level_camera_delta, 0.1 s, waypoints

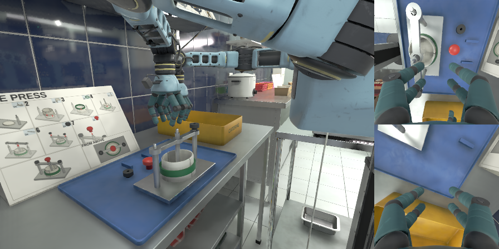R -42 170 781, 0 100 0, -98 0 19, 45, tips 19 -31 131, 19 31 131, -19 31 131, -19 -31 131. L -63 137 585, 0 100 -3, -84 2 53, 45, tips 18 30 131, 19 -30 131, -19 -30 131, -19 30 131. Base. Camera 310, -1 25 97, 100 2 0

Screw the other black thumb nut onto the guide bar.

R546468370500428499501t500500500i500501500m500500500r500500500 L419567480501382503501t500500500m500500500r500500500 B501500500
